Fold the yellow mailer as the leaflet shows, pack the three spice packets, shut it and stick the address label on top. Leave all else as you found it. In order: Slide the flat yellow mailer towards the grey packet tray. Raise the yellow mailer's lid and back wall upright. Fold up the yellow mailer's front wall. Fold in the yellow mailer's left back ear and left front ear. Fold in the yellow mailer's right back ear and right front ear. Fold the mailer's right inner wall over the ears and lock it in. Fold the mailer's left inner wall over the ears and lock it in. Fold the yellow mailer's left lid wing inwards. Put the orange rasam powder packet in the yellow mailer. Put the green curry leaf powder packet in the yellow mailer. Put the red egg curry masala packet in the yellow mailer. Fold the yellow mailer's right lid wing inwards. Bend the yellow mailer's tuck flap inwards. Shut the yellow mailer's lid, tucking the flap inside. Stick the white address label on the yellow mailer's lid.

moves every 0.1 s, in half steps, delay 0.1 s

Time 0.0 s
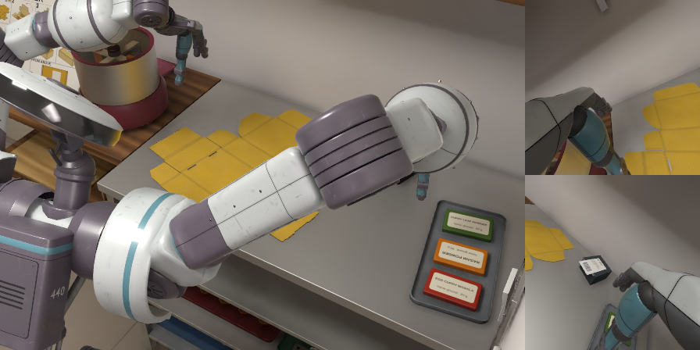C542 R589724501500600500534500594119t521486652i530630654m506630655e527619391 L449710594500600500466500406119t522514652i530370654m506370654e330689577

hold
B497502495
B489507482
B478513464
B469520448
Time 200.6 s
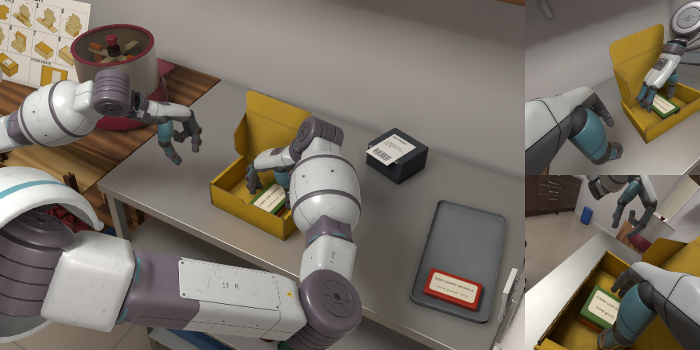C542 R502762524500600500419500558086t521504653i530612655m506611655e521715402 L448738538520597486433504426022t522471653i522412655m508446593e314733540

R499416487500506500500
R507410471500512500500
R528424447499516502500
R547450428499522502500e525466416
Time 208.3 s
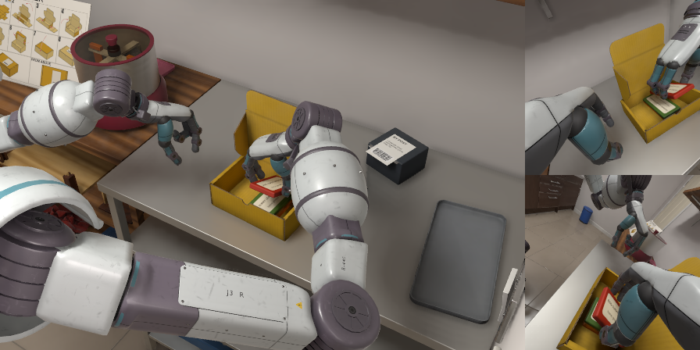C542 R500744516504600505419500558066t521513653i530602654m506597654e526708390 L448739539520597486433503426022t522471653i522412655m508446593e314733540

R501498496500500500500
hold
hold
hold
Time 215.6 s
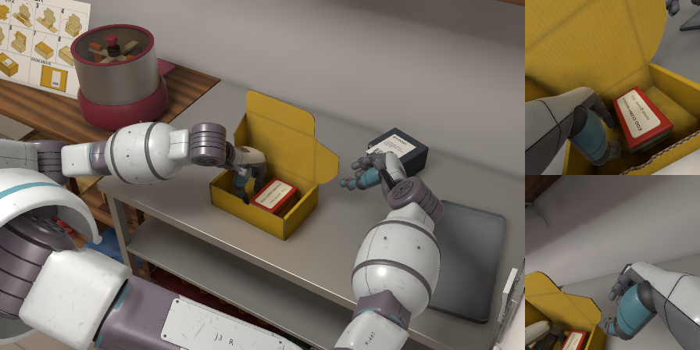C542 R549735510434558548558500581038t522529653i530587655m506587654e524708360 L488767533501600499442500418017t521468652i523416654m509445580e362741532

R532518560
R524526576
R506528574
R479526558e500510540
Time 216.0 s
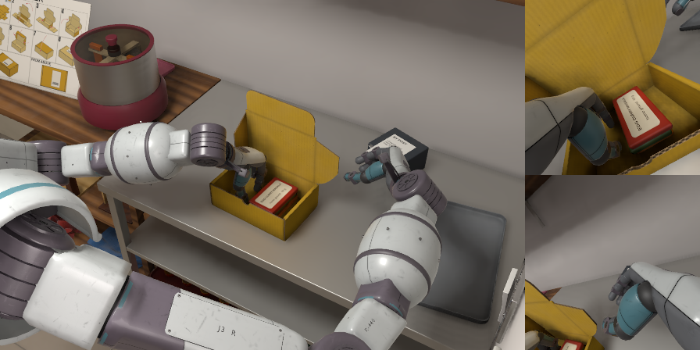C542 R553738521433557548558500582038t522529653i530587655m506587654e524712374 L488767533501600499442500418017t521468652i523417654m509444578e362741532

R459524537e498504511
R460516507
R472510481
R479506470499500502500
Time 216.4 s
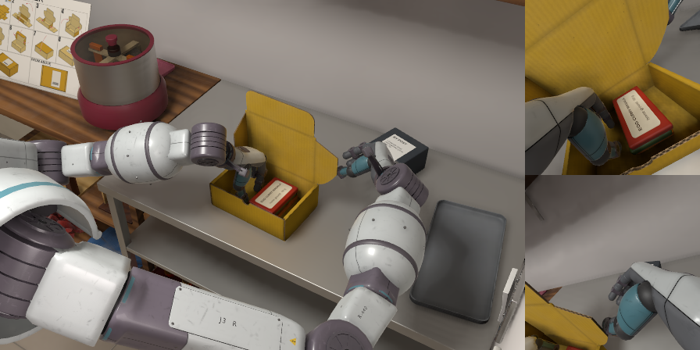C542 R546741527434558548558500581038t522529653i530587655m506587654e524713375 L488767533501600499442500418017t521468652i523417653m509444578e362740531

R477506470
R469506477
R462508485t500498500
R458504498
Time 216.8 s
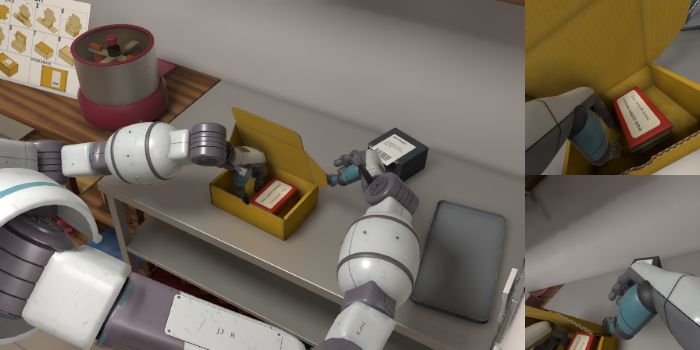C542 R539741520434558548558500581036t521530653i530587655m506587654e523712365 L488767532501600499442500418017t521468652i523417653m509444578e362740531

R460506510t501495501
R474506514
Rt503494501
R500506507t504494501
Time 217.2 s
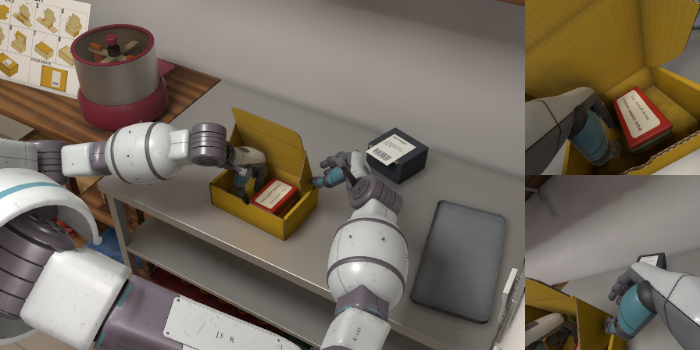C542 R531741519434558548558500581035t519531653i530587655m506587654e523711362 L488767532501600499442500418017t521468652i523417653m509444578e362740531

hold
Rt504495501
Rt504496501
hold
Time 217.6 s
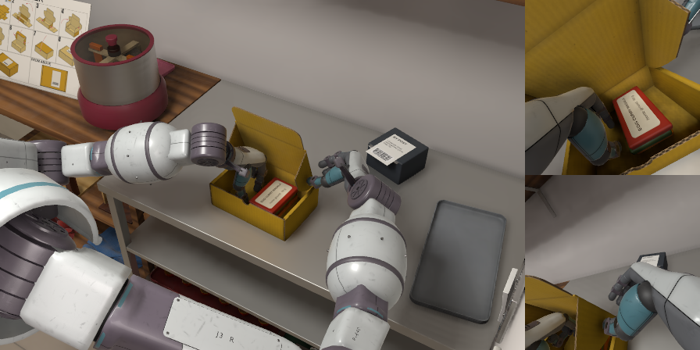C542 R531741519433558547558500582038t521528653i530587655m506587654e523711362 L488767532501600499442500418017t521468652i523417653m509444578e362740531

hold
R499506512t500504500i500496500m500497500e505494503
R490506519t500506500i500495500m500495500
R483506525i500495500
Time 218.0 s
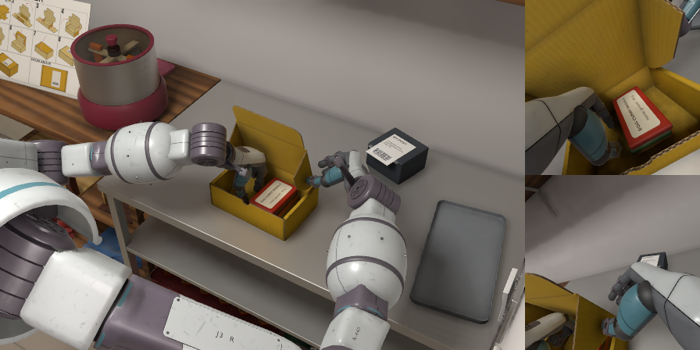C542 R530741520433557547558500582037t522528654i530586655m506585654e524711363 L488767532501600499442500418016t521468652i523417653m509444578e362741532

R481508528t500506500i500495500m500495500
R483508529t500505500i500495500m500495500
R486506529t501505500i500495500m500495500
R487506527t501499500i500495500m500495500
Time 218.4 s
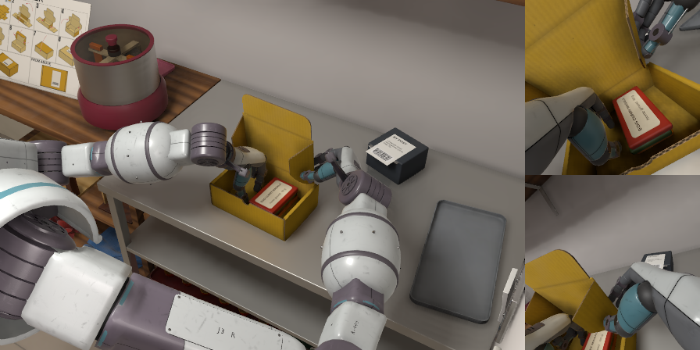C542 R526741524433557547558500582024t520535653i530579655m506579654e524712366 L488767532501600499442500418016t521468652i523417653m509444578e362741532

R490506527i500495500m500495500
R491506525i500494500m500495500
R495506523i500494500m500501500
R498508518i500494500
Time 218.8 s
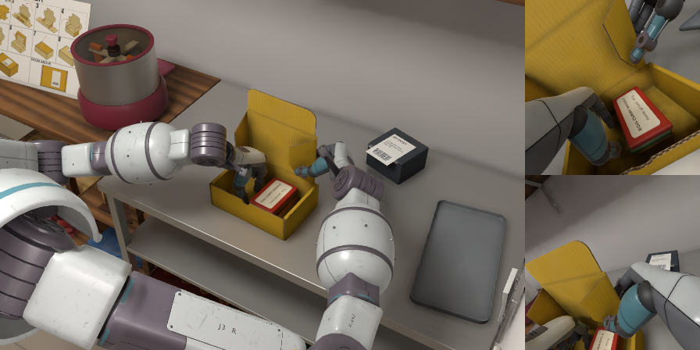C542 R523741528433557547558500582021t520532653i530573655m506574655e524713369 L488767532501600499442500418016t521468652i523417653m509444578e362741532

R500508514t502506499i500498499m500499500
Rt502511498i500497498m500496499
Rt502515496i500495497m500494498
R504506508t501512498
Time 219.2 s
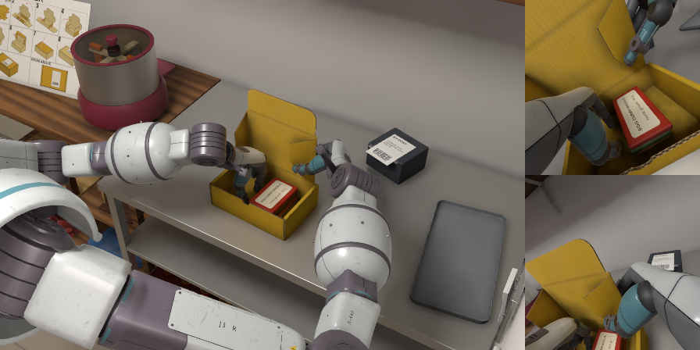C542 R522741530433557547558500582016t521535653i530571654m506574654e524713370 L488767532501600499442500418016t521468652i523417653m509444578e362741532

Ri500494498m500497499
Rt499500500i500496499m500499500
Rt499498501i500498500m500500501
Ri500498500m500500501
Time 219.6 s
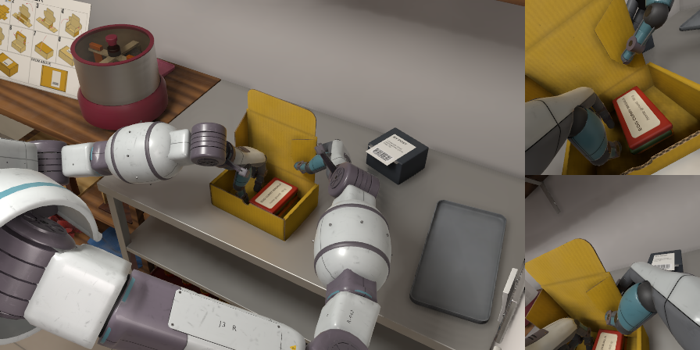C542 R522741530433557547558500581006t521543652i530568653m506570653e524713370 L488767532501600499442500418016t521468652i523417653m509444578e362741532

hold
Rt500503499m500498500
Ri500497499
hold
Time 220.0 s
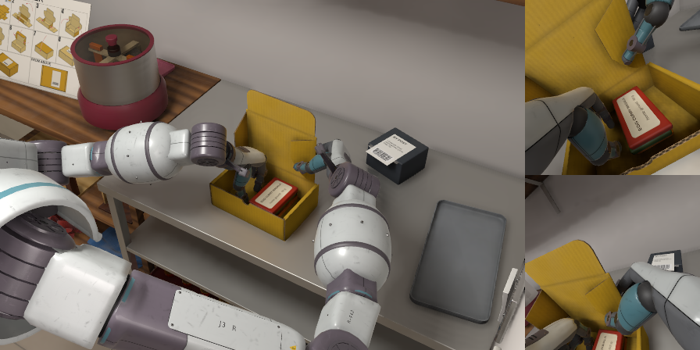C542 R522741530433557548558500581008t521540653i530568654m506570654e524713370 L488767532501600499442500418016t521468652i523417653m509444578e362741532

Rt500504499i500496499
Rt500505499m500498499
Rt500506499i500496499
hold
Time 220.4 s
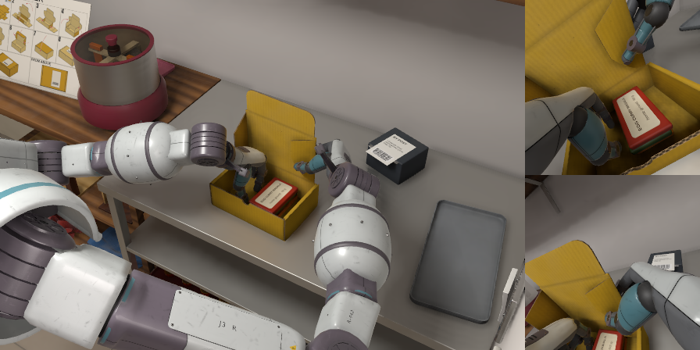C542 R522741530433557548558500581006t521541652i530567654m506568654e524713370 L488767532501600499442500418016t521468652i523417653m509444578e362741532

Rm500498500
Ri499496499
Rt500506499
Ri500495499m500497499
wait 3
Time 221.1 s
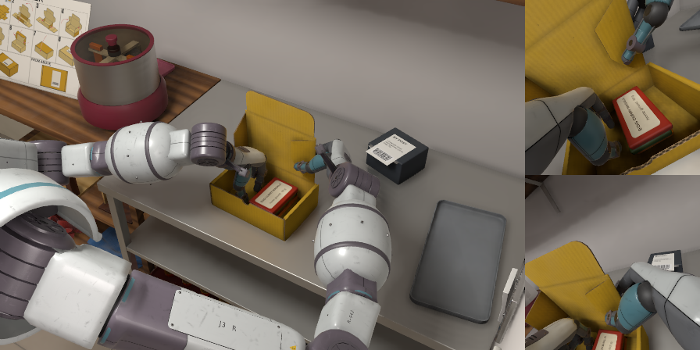C542 R522741530433557548558500581005t521542653i530566654m505567654e524713370 L488767532501600499442500418016t521468652i523417653m509444578e362741532

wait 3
L504506505500500500500
Rt500507498m501497499
Li501506499
hold
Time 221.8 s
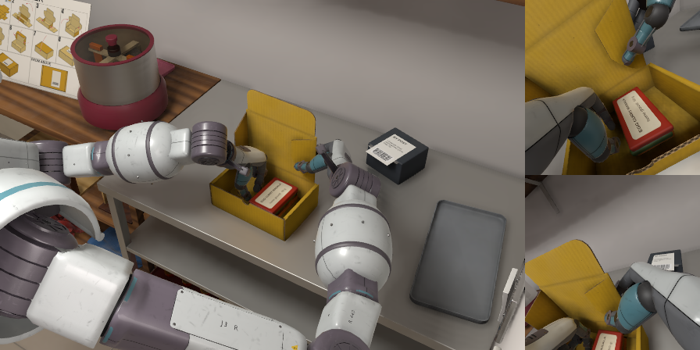C542 R523742530433557548558500581004t521541653i530566654m506566654e524713370 L489768533501600499442500418004t522459651i524424652m509444578e362741531

hold
hold
hold
R501506498t499506498i499496499m500498499
R503506492t499502500i500499500m500499500 Lt500503501i500497501m500500502
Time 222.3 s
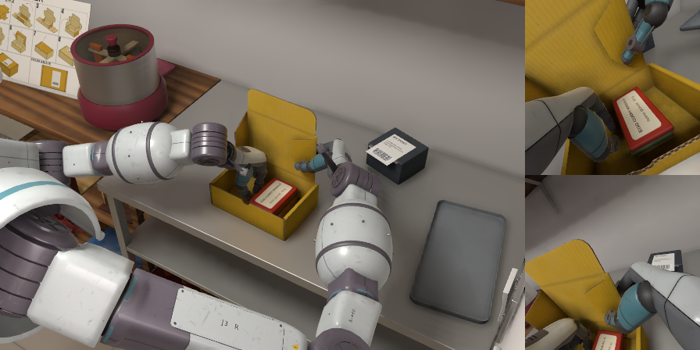C542 R523741530433557547558500581004t521542653i530566654m506566654e524713370 L489768533501600499442500418002t522458651i524426652m509444578e362741531

R509506487t500499500i500500499m500501500 Lt499509502i498491502m500501505
R519506479i500501500 Lt499514503i498487503m500500509
R529504471t500499500 Lt499514502i498487502m500501507
R535504465i500501500m500501500 Lt499512501i498489501
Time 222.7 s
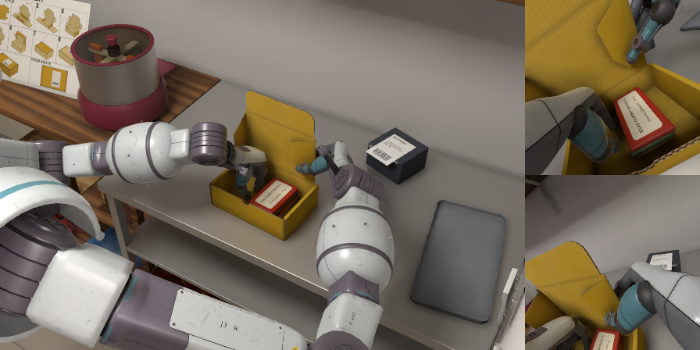C542 R524742528433557547558500581008t521540653i530567654m506568654e524713368 L489767533502600499442500418010t522463652i523420653m509445583e362741531

R541502463t500498499i500502499m500502499 L500508500499500502500t499509501i498491501m500500503
R545500458t500495499i500508499m500508499 Lt500507501i499493501m500500503
R555492445t500491500i500515499m500512500 L500508500
R556480437499500497500t500490500i500516500m500514500e503470452 Lt500502500i499494501m500500503
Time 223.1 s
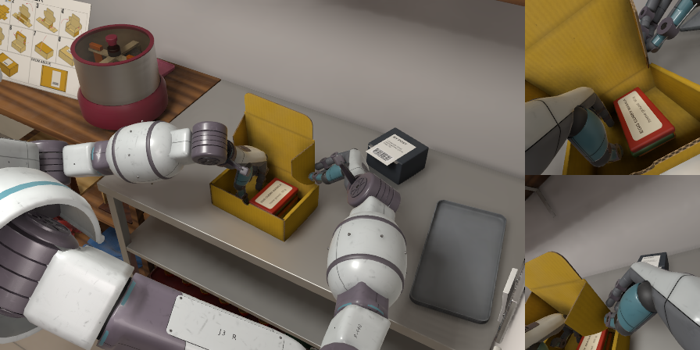C542 R532741520433557548558500581013t521537653i530571654m506571654e523711362 L489767533501600499442500418026t521475653i522412655m509445588e362741531

R532456437493502486500t500491501i500512501m500511501 L497508498502500504500m500500503
R500438445484506473500t500495500 L495504497t501500500
R480428453481506463500t501499500 L494490498t500499500i499496500m500500502
R475422465480506461500t501502500 L496468499t500496499i500504499m500500501
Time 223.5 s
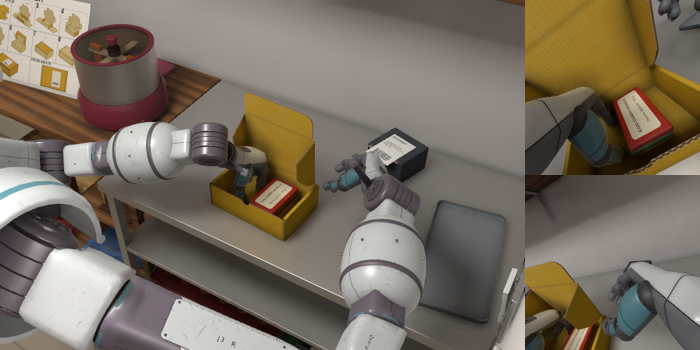C542 R539732506443569545561498580040t521527653i530587655m506586655e526695348 L488767532500600500442500419029t521476653i522408655m509446592e362740532

R479416481479504462500 L491436492t500491499i501511498m500500498e511480517
R483416496481504463500t500501500 L483416479t501488498i502515498m500501496e513476520
R483418515482502466500 L472414470502506501500t500501500i500499500m500500501e503476521
R480422530484502470500 L463424469503516502500t500504501i499495501
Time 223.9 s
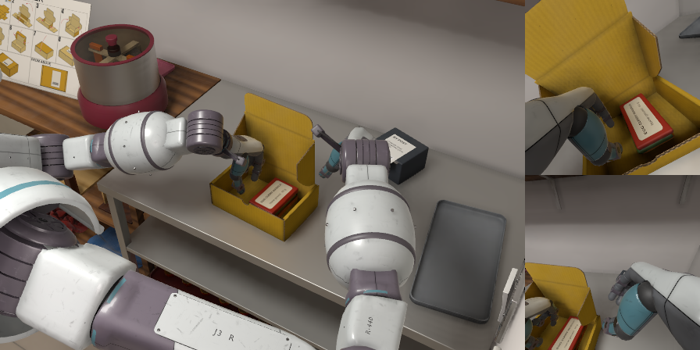C542 R536715502467587536562491578038t522529653i530587655m506587655e529686349 L486753530500600500442500419014t522467652i523419654m509446590e364736535

R475426546486500474500 L459448475507532504500
R470434552487500477500 L459474485508546506500
R463442559487500477500 L463490495509554504500
R457452565487500477500 L468496501511554502500
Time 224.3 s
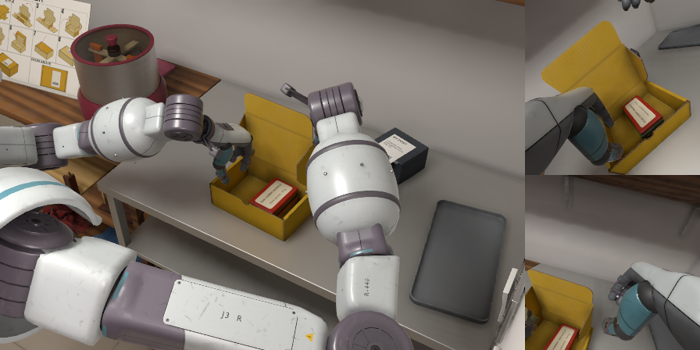C542 R532701509482594528561488578038t521528653i530587655m506587655e532685362 L478743525499600506426503433023t521472653i522412655m509446593e358733540

R450468568486500478500e509488616 L475498505509554501500e432468534
R445482569483500482500e505486616 L479500510509556501500
R442492570484498485500e497486620 L481502514509556501500
R439496570483498489500e492492614 L485504516507556500500
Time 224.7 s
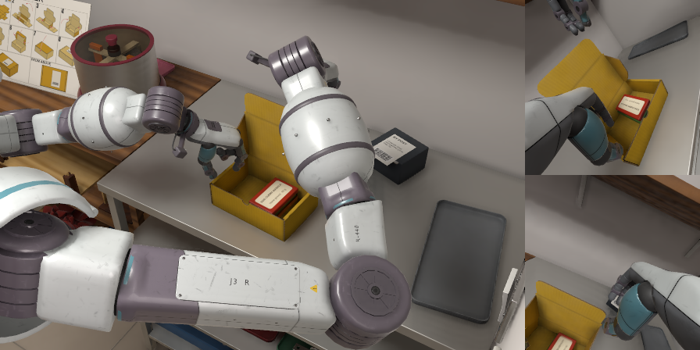C542 R522693524498599517559488580038t521528653i530587655m506587655e534683392 L472742527502599515404506472023t521473653i522412655m509446593e341724548

R439496567484500492500e485488613 L488504518507556497500
R441498560487500494500e481486600 L488502521507556497500
R461502537492500497500 L487504520507556497500
L490510519505554496500
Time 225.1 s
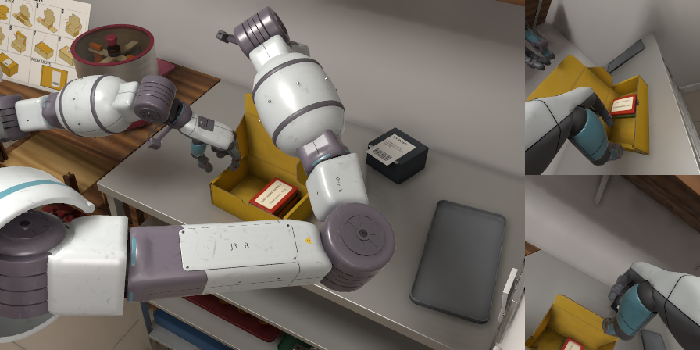C542 R509692537504600506558493581038t521528653i530587655m506587655e531680412 L470742531510598520401507513023t521473653i522412655m509446593e331717553

R502502497500500500500 L493534514505542496500
L497556512504528498500
L498564506500514500500
L499556504
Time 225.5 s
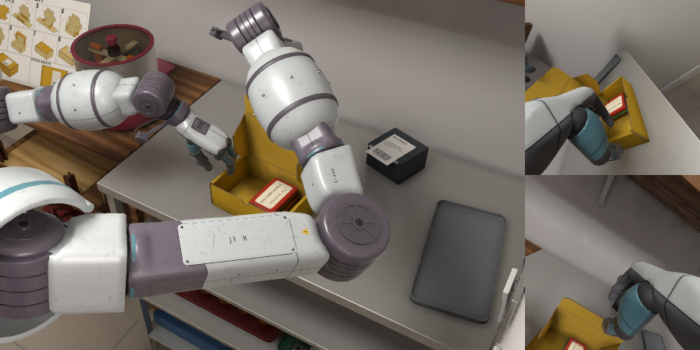C542 R509693537504600506558493581038t521528653i530587655m506587655e531680412 L469749533517597520408508538023t521473653i522412655m509446593e327716553

R499500502 L500546500
L500538500
L500522500
hold
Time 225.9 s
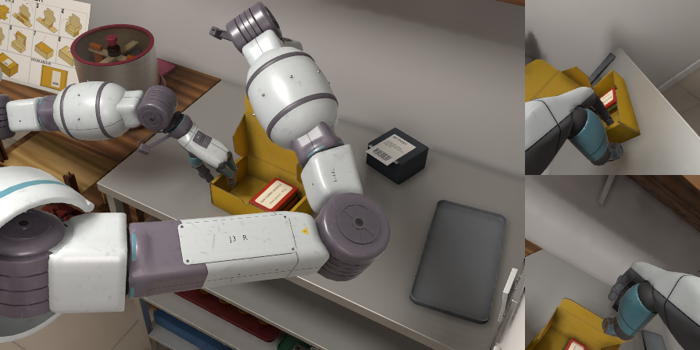C542 R509693538504600506558493581038t521528653i530587655m506587655e531680412 L469759534517597519409508540023t521473653i522412655m509446593e326719551

hold
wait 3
R498500499
R498498496
R496498495
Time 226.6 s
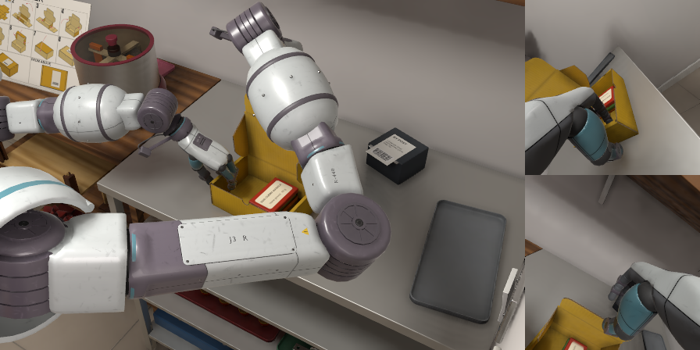C542 R509693538504600506558493581038t521528653i530587655m506587655e531680412 L469760534517597519409508540023t521473653i522412655m509446593e325720551

hold
hold
hold
R497536493t500503500i500496500m500496500 L500500500501502498500t500495500i500504500
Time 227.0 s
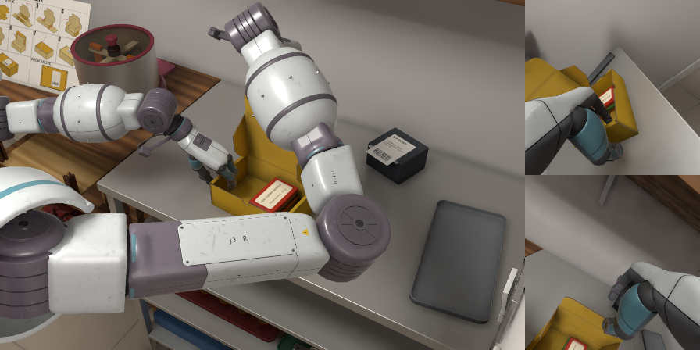C542 R508692537504600506558493581038t521528653i530587655m506587655e531680412 L469760534517597519409508540023t521473653i522412655m509446593e325720551

R494570487501502498500t500505500i500494500m500494500 L502498501t500493500i501505500
R498578489i500494500 L502500501500502500500t500493500i501505500
R501554498t500504500i500496500e499522483 Lt500495500i501505500
R501530503t500501500 Lt500496500i500505500
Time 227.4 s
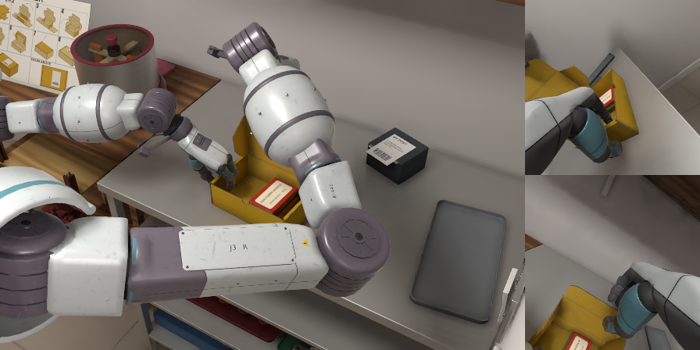C542 R508703535505600506559492580029t522532653i530582655m506582655e531686408 L469760534518597519409509541015t521467653i523416655m509446593e325720551

Rt500508498i500493498m500496498 Lt500496500i500505500
Rt500501500i500499500m500499500 Lt500495500i500505500
R500500500t500503499i500498499m500498499 Lt500495500i501505500
Rt500507499i500496499m500498500 L500500500t500495500i501505500
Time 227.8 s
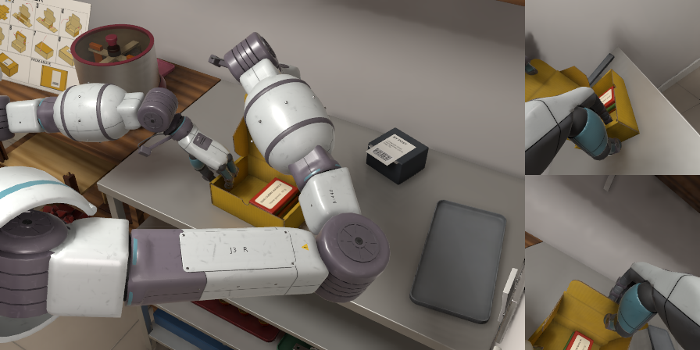C542 R508707536505600506559492580021t522537652i530578654m506579654e531687407 L469760534518597519409509541006t522461654i523423655m509446593e325720551

Rt500500501i500498500m500498500 L500502500t500495500i501505500
Rt500501501i500498501m500496501 L500508500t499495500i500505500
Rt500500501i500499501 L500514500t500495500i499500500
Rt500504500i500496500m500496500 L499518502t500495500i500499500
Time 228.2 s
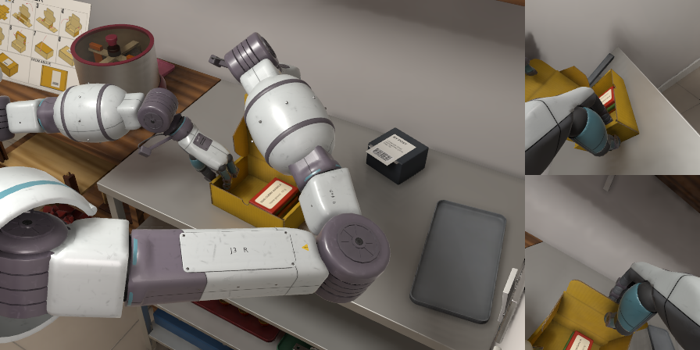C542 R508707536505600506559492580017t522539653i530576654m506576655e531687407 L469761534518597519409509541000t521455654i524427655m509446592e325720551

R500500500t500504500i500495500m500495500 L499524502t500494498i501507498
Rt500504500i500495500m500495500 L497528501t502484494i503519494m500500498
Rt500504500i500496500m500495500 L497530501t503473488i505529488m500500497
Rt500504500i500495500m500495500 Lt504470487i506529487m500500497
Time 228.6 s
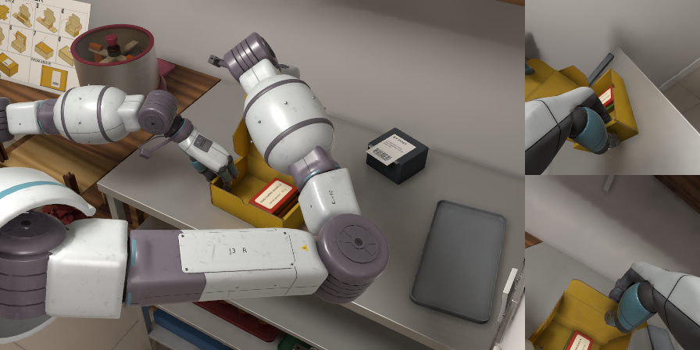C542 R508707535505600506559492580007t522543653i530570655m506571655e531687407 L470761534518596520409509541000t521454653i524430655m509444589e326720550

R502502504513500492500t500504500i500495500m500495500 Lm500500497
R506502506533500476500t499504500m500496500 Lm500500497
R506508506546500466500t500504499i499497499m500498499 Lm500500497
R507512507551500462500t501516494i499490495m500495496 L499524502499500502500m500500497
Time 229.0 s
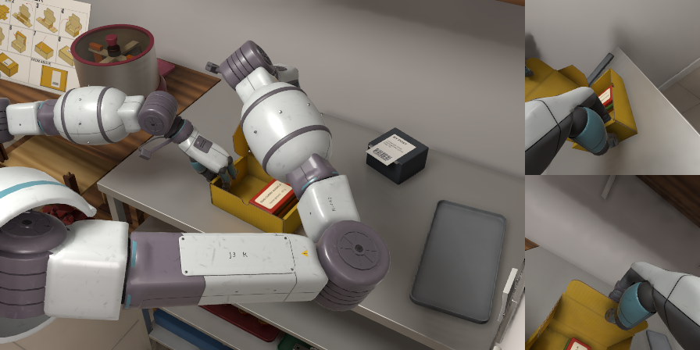C542 R509707536516596521557474578000t522546654i530567655m506567655e531692400 L469762534518596519409509541000t520452652i524430655m509443585e325721550

R509518508550500464500t503526489i499483492m500492495e490558443 Lm500500497
R509524511548500467500t503528488i499481491m500490495e484560451
R511528512545500468500m501490495e479564460 Lm500500497
R512534515541500470500e475566469
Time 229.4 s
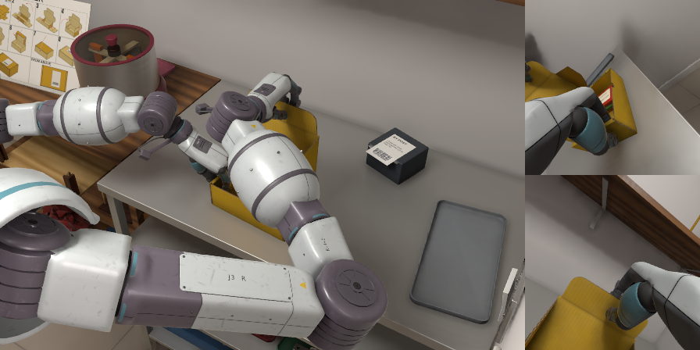C542 R510708539538577552546436562000t521549652i529567654m505567655e528704391 L469762534519596519409509541000t519452652i524429655m509443581e325721550

R515540517538500472500t504525489e471568476
R517544518538500472500e467570481
R513540513529500478500e472556488
R509528508515500488500e484530495
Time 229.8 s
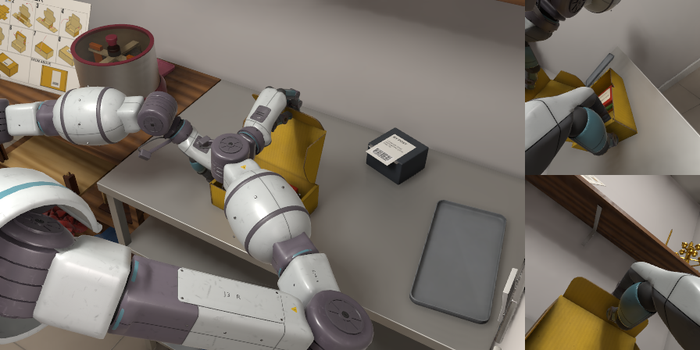C542 R513713543550551570530414542000t521550652i527567654m507568655e522717387 L469762534519596519409509541000t519452652i524429655m509443579e325721550

hold
hold
hold
R493512486t502512495i501490496m500494497
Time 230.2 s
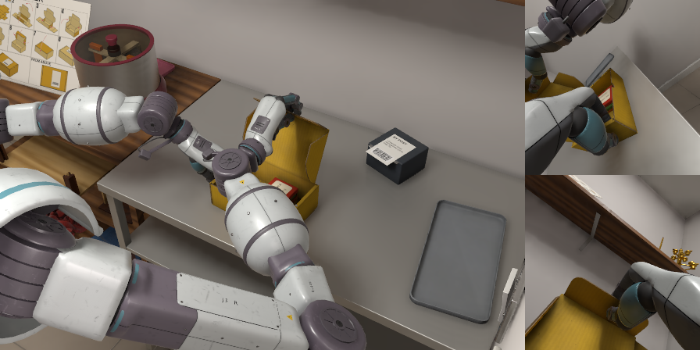C542 R513714543552547572527412538000t521550652i527567654m507567654e522718387 L469762534519596519409509541000t519452652i524429655m509443579e325721550

R482518469t500499500i500499500m500499500
R475526462498500503500i500501500m500501500
R477532463e497506472
R477536466495502504500t500499500i500500499m500500499e499504473
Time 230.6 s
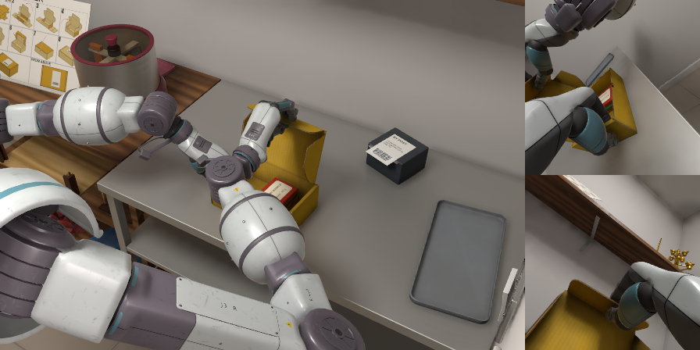C542 R509716538552547572528412538001t521548652i527569655m506569655e521719383 L469762534519596519409509541000t519452652i524429655m509443579e325721550

R480538468493502503500i500499499m500500499e495506475
R481538471493500503500t500496500i500502499m500501499e495506475
R483542472494500506500t500491500i501505499m500504498e495508475
R487542477493500507500t501487500i502509498m500505497e494508479
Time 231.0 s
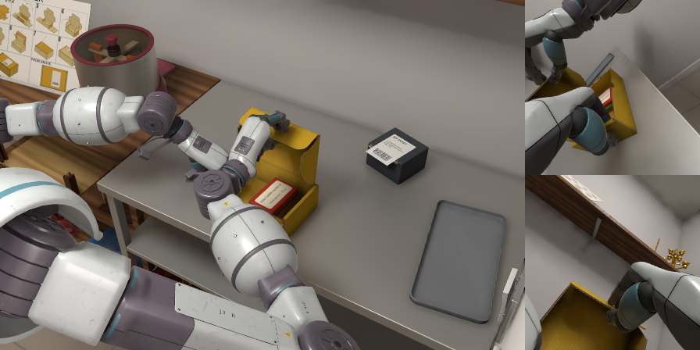C542 R504721530552549570528413540014t521543653i527576656m506579657e520720377 L469762534519596519409509541000t519452652i524429655m509443579e325721550

R492538483t501484500i502511498m500506497e497506483
R495532489t501486500i503513498m499505496
R499528494495500504500t500490500i503513498m499505496
Rt500492500i503514498m499504496
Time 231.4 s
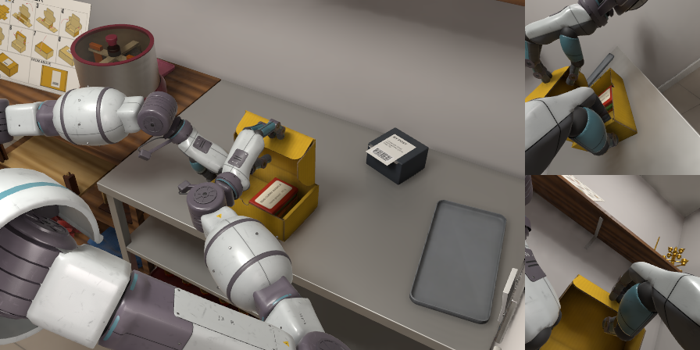C542 R500726525551551570530414541045t522527653i529589654m506595655e519722374 L469762534519596519409509541000t519452652i524429655m509443579e325721550

Rt500494500i502512499m500503497
R505510503i500503501m500501499
Ri499496502m500498500
Ri498494502m500495501
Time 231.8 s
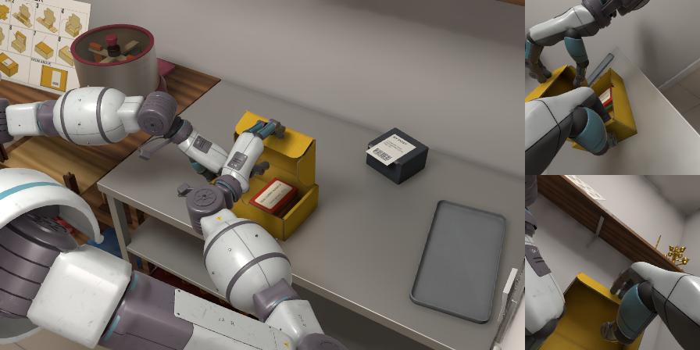C542 R500727525550552569530415542064t521519653i532604652m506604651e519722373 L469762534519596519409509541000t519452652i524429655m509443579e325721550

Ri498494502m500493502
Ri499494501m500493502
Ri499494501m500492502
hold
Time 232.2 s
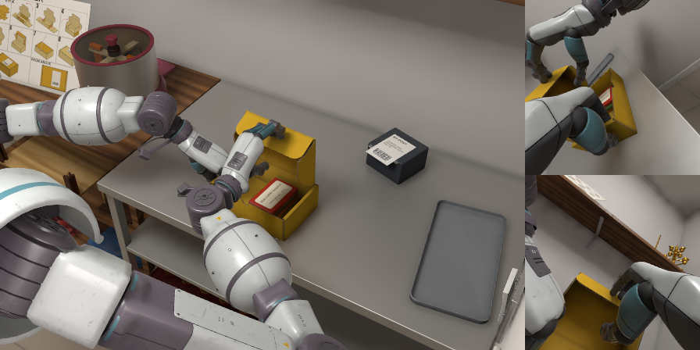C542 R500727525550552569530415542061t522518653i530598655m506601654e519722373 L469762534519596519409509541000t519452652i524429655m509443579e325721550

R505508503m500492500
R501498498495500504500
R497484493491500506500i500498499m500492499
R497474493490500508500
